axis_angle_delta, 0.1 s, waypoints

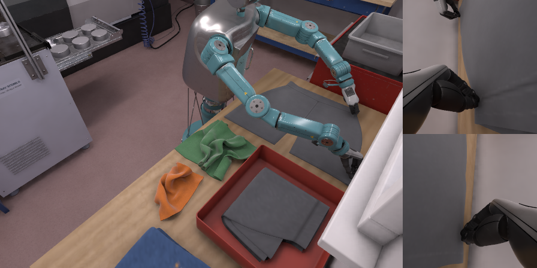R 781 -362 18, 40 -38 -84, 74 67 5, 0, tips 15 46 124, 22 52 126, 5 46 125. L 748 53 19, 51 21 -83, -45 89 -5, 0, tips 15 -47 124, 22 -52 126, 6 -49 125. Base. Camera 507 -1137 867, -31 60 -74, 88 47 0

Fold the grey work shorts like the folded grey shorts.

right position: 0.0 0.0 0.1; rotation: -0.10 0.99 -0.06 0.6; thumb: 0.3 2.6 -1.3; index: -0.2 -1.9 -1.0; middle: -0.1 -0.9 -0.6
left position: 0.0 0.0 0.3; rotation: 0.81 0.58 -0.03 0.6; thumb: 0.3 -2.6 -1.3; index: -0.3 2.0 -1.0; middle: -0.1 0.9 -0.6
base: 0.0 0.0 0.0
